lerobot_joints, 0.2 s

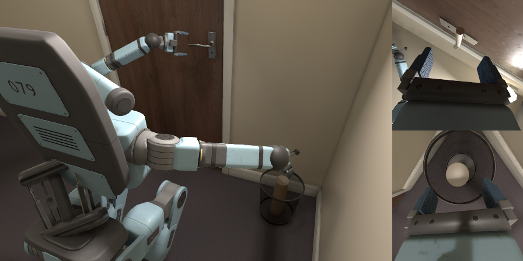R joints 66 61 -108 65 -110 35 -121, 610 -682 422, 31 -23 -92, -59 -81 0, 94. L joints 89 17 -66 83 59 -42 131, 743 -60 1042, 66 -71 -26, 37 0 93, 94. Torso joints 18. Camera -518 -677 1558, 71 33 -62, 38 -92 -5
{"right_j1.pos": 65.8, "right_j2.pos": 61.0, "right_j3.pos": -107.9, "right_j4.pos": 65.1, "right_j5.pos": -109.7, "right_j6.pos": 34.6, "right_j7.pos": -120.5, "right_grip.pos": 100, "left_j1.pos": 88.7, "left_j2.pos": 16.8, "left_j3.pos": -66.3, "left_j4.pos": 83.3, "left_j5.pos": 59.0, "left_j6.pos": -42.3, "left_j7.pos": 131.3, "left_grip.pos": 100, "t1.pos": 18.3}

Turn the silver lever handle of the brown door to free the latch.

{"right_j1.pos": 65.8, "right_j2.pos": 61.0, "right_j3.pos": -107.9, "right_j4.pos": 65.0, "right_j5.pos": -109.7, "right_j6.pos": 34.6, "right_j7.pos": -120.6, "right_grip.pos": 100, "left_j1.pos": 88.6, "left_j2.pos": 14.3, "left_j3.pos": -66.6, "left_j4.pos": 79.5, "left_j5.pos": 59.4, "left_j6.pos": -41.3, "left_j7.pos": 129.7, "left_grip.pos": 60, "t1.pos": 18.3}
